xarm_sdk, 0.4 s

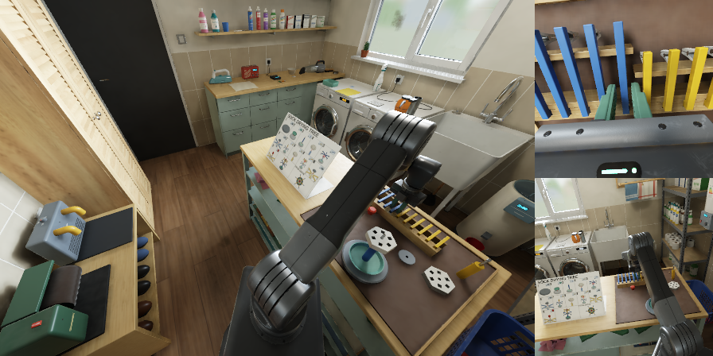R 501 -486 58, 0 0 -100, -81 -59 0, 21. Base. Camera -86 9 712, 73 10 -68, 13 -99 0
arm.set_servo_cartesian([501.5, -486.1, 58.2, 179.9, 0.0, -54.2])
arm.set_gripper_position(160)
base.move(0.0, 0.0, 0.0)

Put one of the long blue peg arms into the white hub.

arm.set_servo_cartesian([501.3, -486.2, 58.3, 179.9, 0.0, -54.2])
arm.set_gripper_position(0)
base.move(0.1, 0.0, 0.0)
